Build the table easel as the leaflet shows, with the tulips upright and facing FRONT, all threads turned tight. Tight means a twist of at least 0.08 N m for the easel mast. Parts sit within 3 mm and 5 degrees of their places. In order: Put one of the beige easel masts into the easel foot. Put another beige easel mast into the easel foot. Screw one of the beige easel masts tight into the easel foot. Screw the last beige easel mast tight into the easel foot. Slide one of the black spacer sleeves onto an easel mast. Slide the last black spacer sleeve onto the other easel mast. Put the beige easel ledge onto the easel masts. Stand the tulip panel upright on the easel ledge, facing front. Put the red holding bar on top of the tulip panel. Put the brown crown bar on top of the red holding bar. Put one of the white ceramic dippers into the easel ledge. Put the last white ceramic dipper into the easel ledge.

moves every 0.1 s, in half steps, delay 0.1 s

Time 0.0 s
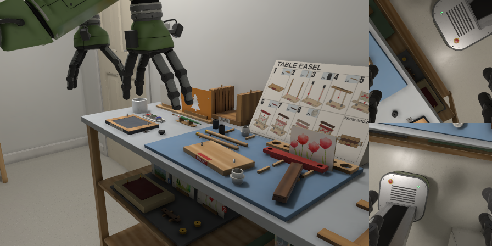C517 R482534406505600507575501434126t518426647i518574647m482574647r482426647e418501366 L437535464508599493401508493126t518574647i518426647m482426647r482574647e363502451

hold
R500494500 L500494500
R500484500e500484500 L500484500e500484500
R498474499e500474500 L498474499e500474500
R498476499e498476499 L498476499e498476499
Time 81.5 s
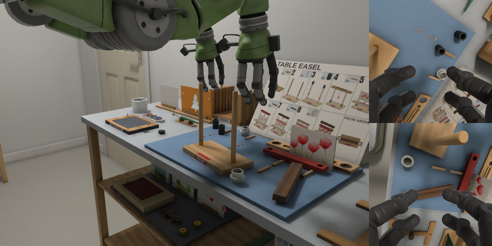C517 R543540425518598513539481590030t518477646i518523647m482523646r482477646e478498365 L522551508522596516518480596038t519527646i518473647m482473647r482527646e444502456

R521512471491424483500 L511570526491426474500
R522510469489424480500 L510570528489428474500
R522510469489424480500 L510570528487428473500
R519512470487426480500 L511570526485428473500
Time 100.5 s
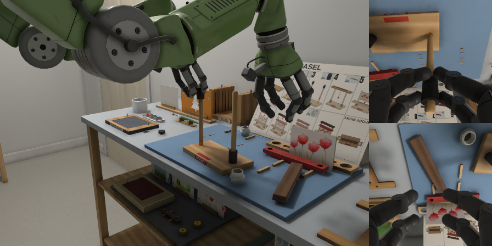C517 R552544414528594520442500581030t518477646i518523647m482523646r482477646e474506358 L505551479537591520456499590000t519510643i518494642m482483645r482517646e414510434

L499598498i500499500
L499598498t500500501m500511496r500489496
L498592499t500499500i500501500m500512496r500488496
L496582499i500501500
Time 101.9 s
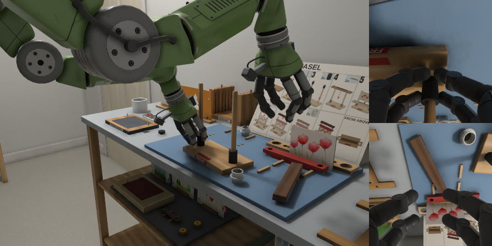C517 R552544414528594520442500581030t518477646i518523647m482523646r482477646e474506358 L505584479537591520456499590002t519511643i518492642m482483646r482517646e413517433

R516506496491482502500t500488500i500511500m500512500r500488500 Lt500507502i500492502m500502499r500498499
R531510495485468502500t500487500i500513500m500513500r500487500 Lt500513503i500484504m500494501r500506501
R545516495482454503500i500509500 Lt500513503i500483504m500491501r500509501
R554520493480444504500 Lt500509501m500491501r500509501
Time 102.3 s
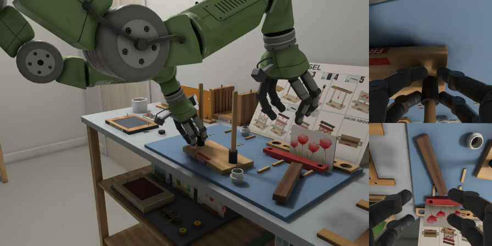C517 R557546413523596517428505570052t518466646i518534647m482534646r482466647e481505362 L505584479537591520456499590021t519520646i518483645m482480646r482520646e413517433

R557518492477440506500 Lm500495500r500505500
R557518492479440506500 L493494496t500501500m500498500r500502500
R554520493481440507500 L480484490i500498500
R555520491483440507500 L468466482i500499500
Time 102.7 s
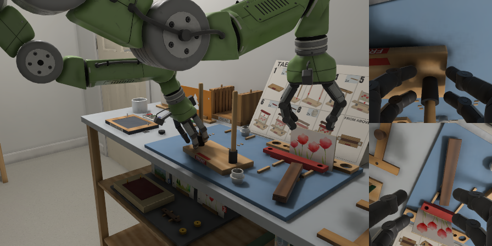C517 R569551411512599509405508531057t518464646i518536647m482536646r482464646e497502369 L504583479537591520456499590035t519526646i518474647m482474646r482526647e410517432

R555518491485440508500 L461444478498500501500
R548516493489444509500 L465426477497502503500
R539514495491454508500 L476410482496502505500
R528510496494468505500 L483402487496502507500
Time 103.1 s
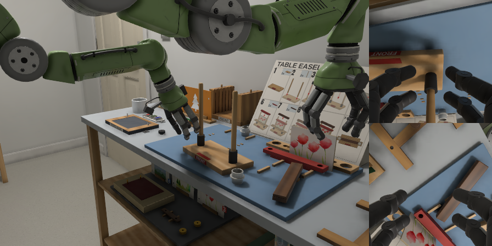C517 R580556410501600502401502488057t518464646i518536647m482536646r482464646e511496374 L497570474536591518456499590036t519526647i518474647m482474646r482526647e404514429

R518504497498480501500 L487400488496502507500e511482505
L487410488496502507500
R498498499500498500500 L488424490496502505500
L492446493497502503500
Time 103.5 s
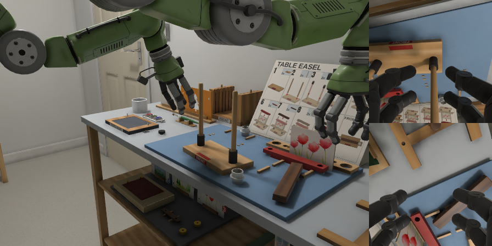C517 R584557409499600500403499475057t518464646i518536647m482536646r482464646e514495375 L494550471533593516458500591036t519526647i518474647m482474646r482526647e406509430

R498498499 L495468496497500503500
L496486499
hold
L498498499
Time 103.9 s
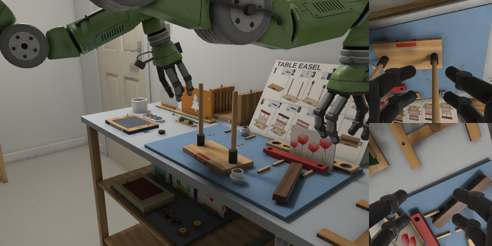C517 R584557409499600500403499475057t518464646i518536647m482536646r482464646e515495375 L493544471531594514458500591036t519526647i518474647m482474646r482526647e407508430

hold
hold
hold
hold
hold
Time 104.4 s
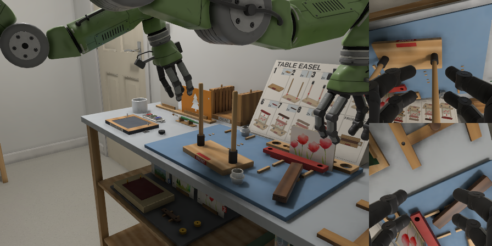C517 R584557409499600500403499475057t518464646i518536647m482536646r482464646e515495375 L493544471531594514458500591036t519526647i518474647m482474646r482526647e407508430

R496498501
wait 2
R498498499
B500500501
B503499509
B509497524
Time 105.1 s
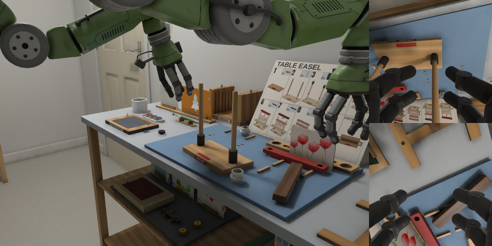C517 R583557411499600501403499474057t518464646i518536647m482536646r482464646e515495376 L493544471531594514457500590036t519526647i518474647m482474646r482526647e407508430

B516495541
B521494554
B524494563
B526494568
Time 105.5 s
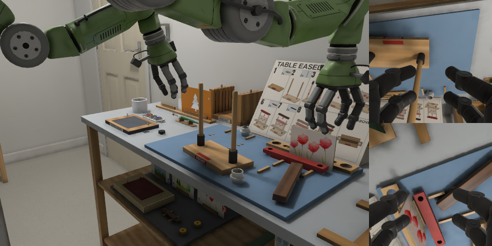C517 R584557434499600501407499462057t518464646i518536647m482536646r482464646e522495394 L487544482529594518446500584036t519526647i518474647m482474646r482526647e407508431

B526494568
B524494563
R495496496501500498500 B519495553
B514496540
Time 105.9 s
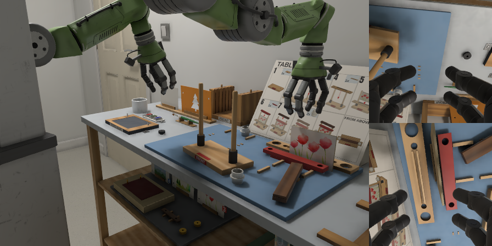C517 R581557471499600500417499445057t518464646i518536647m482536646r482464646e526495418 L475545499525594523431501572036t519526647i518474647m482474646r482526647e406508433

B508497523
hold
hold
L499498498
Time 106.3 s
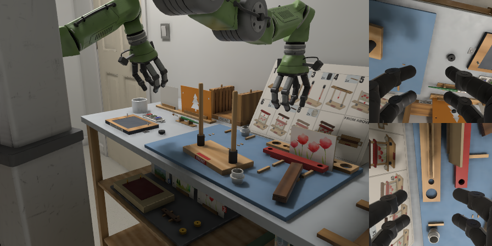C517 R578557481499600500420500440057t518464646i518536647m482536646r482464646e526495422 L471544503523594525427501568036t519526647i518474647m482474646r482526647e406508433

hold
hold
R499514502
R501530498
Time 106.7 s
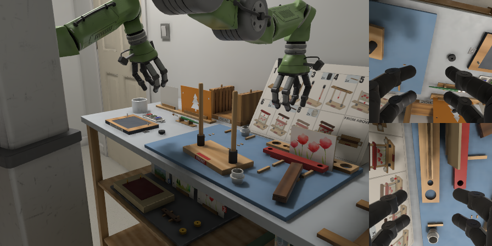C517 R578557480500600500420500440057t518464646i518536647m482536646r482464646e527496423 L471544503523594525427500568036t519526647i518474647m482474646r482526647e406508433

R499548496
R500564494
R501570496501500498500
R501568498
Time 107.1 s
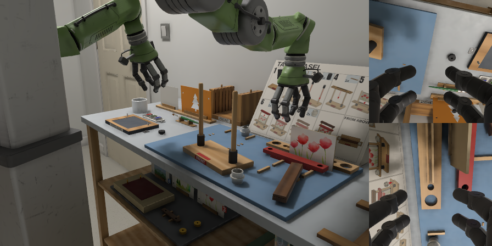C517 R578569480499600500420499440057t518464646i518536647m482536646r482464646e527499423 L471544503523594525427500568036t519526647i518474647m482474646r482526647e406508433

R500552500
R498534499
R498518499
R497510497
